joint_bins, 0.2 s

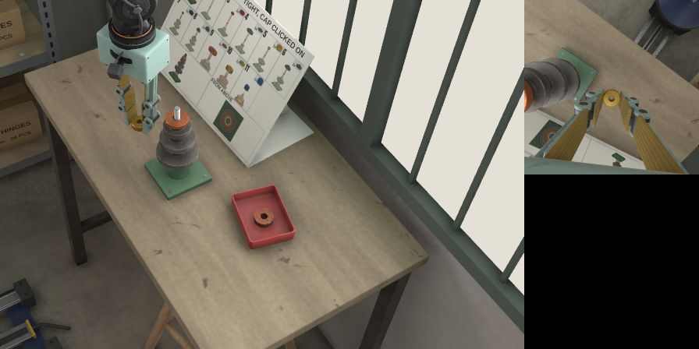R joints 11 45 102 0 33 -37, 802 -147 93, 1 0 -100, -44 90 0, 35. Torso joints 161. Camera 309 -1225 1379, 39 49 -78, 84 -54 7

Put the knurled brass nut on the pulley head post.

129 120 124 126 141 67 37 128
